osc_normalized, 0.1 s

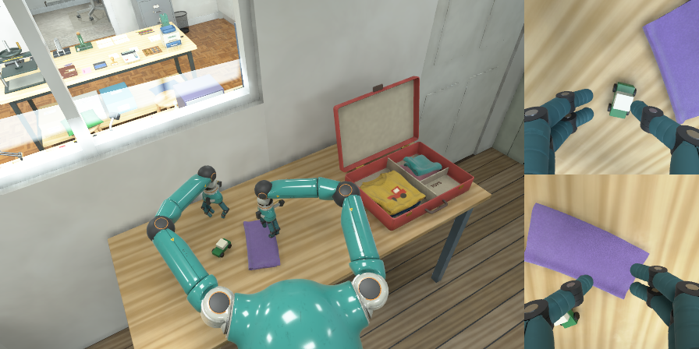R 484 57 159, 2 0 -100, -86 -51 -2, 40, tips 0 -29 146, 12 28 146, -12 28 147. L 592 275 168, 0 0 -100, -44 -90 -1, 40, tips 0 29 145, 12 -28 147, -12 -28 147. Base. Camera -478 44 1334, 74 1 -67, -7 -99 -9

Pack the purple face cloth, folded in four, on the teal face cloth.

[0.030, -0.025, 0.013, -0.001, 0.002, -0.103, 0.36, 0.000, 0.000, 0.000, 0.000, 0.000, 0.000, 0.000, 0.000, 0.000, -0.062, 0.012, 0.016, 0.003, -0.008, -0.044, 0.35, 0.000, 0.000, 0.000, 0.000, 0.000, 0.000, 0.000, 0.000, 0.000, 0.000, 0.000, 0.000]
